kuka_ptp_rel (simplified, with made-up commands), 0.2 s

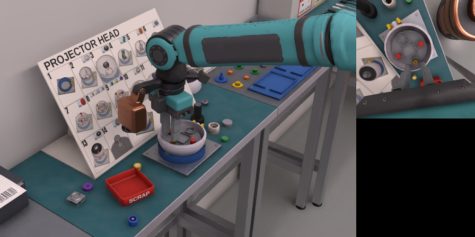R joints -9 1 106 0 72 -73, 652 93 86, 0 0 -100, -99 14 0, 27. Camera -72 837 803, 57 -61 -55, -73 -69 1

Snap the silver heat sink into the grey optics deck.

PTP_REL {A1 -3.43, A2 1.36, A3 -1.58, A4 -0.01, A5 0.18, A6 0.29}
GRIP(42.4)
